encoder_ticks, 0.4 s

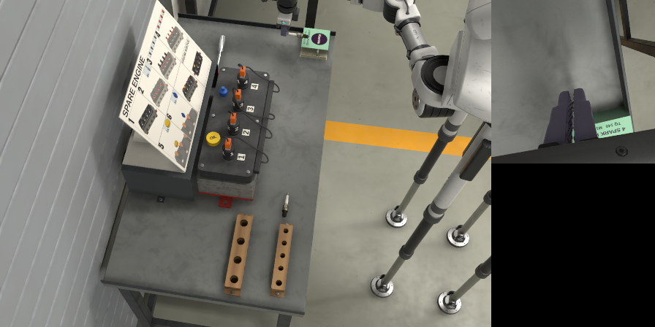R joints 70 89 -97 71 91 -83 -4, 755 -356 68, 1 0 -100, 8 -100 0, 4. Torso joints 646. Base. Camera 463 1059 1681, 14 -46 -87, -96 -29 0
2846,3058,945,2857,3083,1109,2004,4,646,0,0,2048

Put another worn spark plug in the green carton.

2877,3065,946,2908,3083,1102,1681,0,643,0,0,2048
